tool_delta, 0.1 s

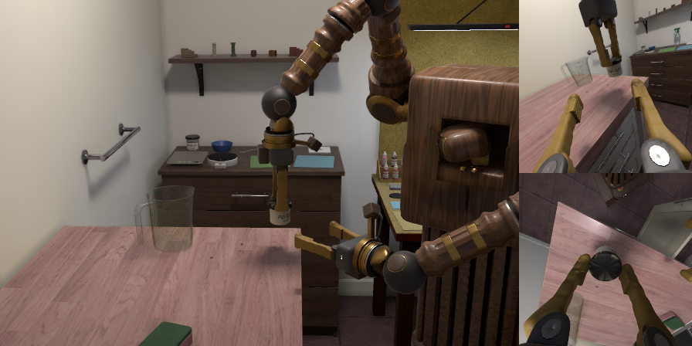R 38 422 1195, 0 100 1, 12 1 -99, 48. L 110 452 1062, -62 0 79, 79 0 62, 79. Camera 546, 0 29 96, 100 1 0

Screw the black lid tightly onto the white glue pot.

R507546499499500448491 L496499522
